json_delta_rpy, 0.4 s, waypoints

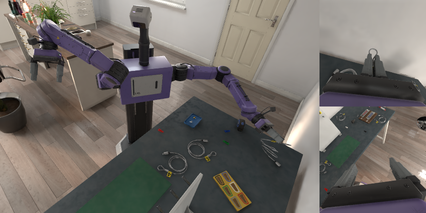R 252 -486 430, 63 -21 -75, -27 -96 4, 94. L 688 537 211, 98 18 -10, 21 -87 45, 10. Base. Camera 1029 -244 886, -70 27 -66, 30 95 6

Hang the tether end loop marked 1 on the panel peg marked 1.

{"right": {"position": {"x": 0.2, "y": -0.4, "z": -0.3}}, "left": {"position": {"x": 0.4, "y": -33.9, "z": 117.8}, "rotation": {"roll": -6.7, "pitch": -12.9, "yaw": 24.2}, "grip": 0.00}, "base": {"forward": -0.2, "left": 0.0, "turn_left": 0.0}}
